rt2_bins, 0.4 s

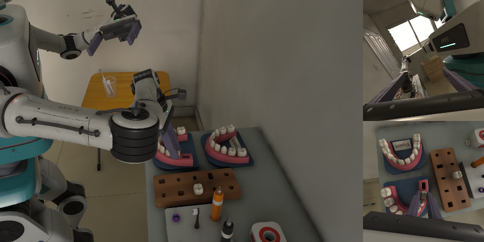R 478 -187 54, 27 -18 -95, -56 -83 0, 21. L 355 66 330, -44 -90 -7, -84 44 -31, 128. Base. Camera 223 -821 690, 32 73 -60, 92 -38 2

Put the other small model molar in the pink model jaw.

0 128 128 127 128 128 128 175 128 128 128 128 128 128 0 128 128 128
